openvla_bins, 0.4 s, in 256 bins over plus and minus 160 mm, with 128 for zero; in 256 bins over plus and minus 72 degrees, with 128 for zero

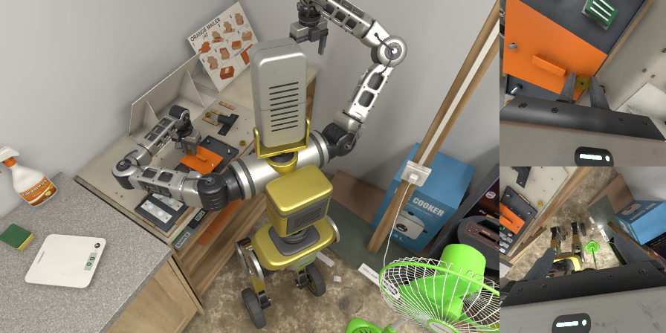R 192 -377 1115, 6 62 78, 90 -37 23, 110. L -247 -61 1364, 5 62 78, -95 -22 24, 26. Base. Camera 1088, -6 -62 -78

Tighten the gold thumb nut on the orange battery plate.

128 128 128 128 128 128 255 128 128 128 123 72 58 96 128 128 128
